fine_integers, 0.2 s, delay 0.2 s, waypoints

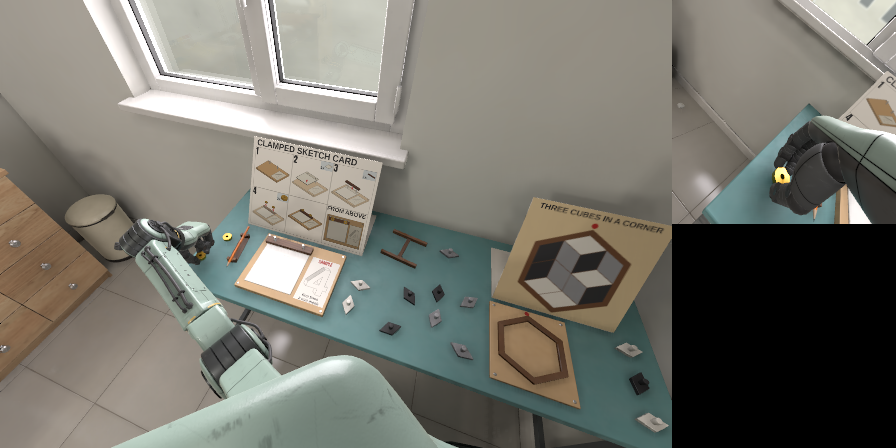R -139 706 791, 0 0 -100, 49 87 0, 21, tips 19 34 149, 31 73 149, 8 75 150, -13 50 69. Base. Head 68 48. Camera 59 73 1500, 25 62 -74, 93 -37 0
-13869,70592,79098,7986,30370,9,2061,1937,3415,14868,3050,7317,14942,796,7455,15020,-1333,5014,6881,0,0,0,11876,8380

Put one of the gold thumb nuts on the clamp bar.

-13909,70515,80174,7992,30359,-18,596,2047,4763,14551,2936,6722,14757,768,6756,14732,-1331,5057,6775,-3,-1,5,11873,8379
